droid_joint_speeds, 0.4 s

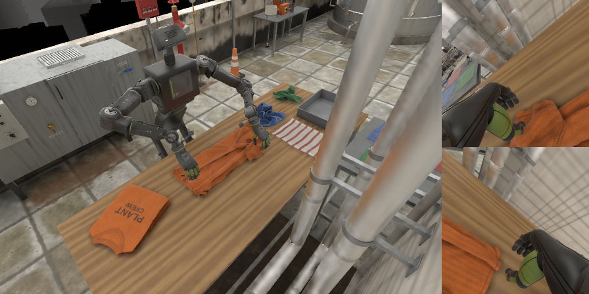R joints 105 61 -122 108 55 -48 64, 522 -296 153, 0 -1 -100, 100 0 0, 40, tips 15 20 124, 21 74 126, 4 74 125, -13 75 122, -28 77 109. L joints 58 33 -66 84 38 -68 50, 598 164 80, -5 0 -100, -100 0 5, 40, tips 15 -20 124, 21 -75 125, 4 -74 125, -13 -75 122, -28 -77 109. Torso joints 459. Base. Camera 1244 -748 1113, -54 49 -68, 70 71 -4

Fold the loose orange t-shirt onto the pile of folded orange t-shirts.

[0.00, 0.00, 0.00, 0.00, 0.00, 0.00, 0.00, 0.59, 0.000, 0.000, 0.000, 0.000, 0.000, 0.000, 0.000, 0.000, 0.000, 0.000, 0.000, 0.000, 0.000, 0.000, 0.000, -0.09, -0.10, -0.03, -0.08, -0.19, 0.08, 0.14, 0.69, 0.002, -0.016, -0.001, 0.000, 0.008, 0.000, 0.000, 0.003, 0.000, 0.000, 0.006, 0.000, 0.000, 0.003, 0.000, 0.000, 0.000, 0.000, 0.000]
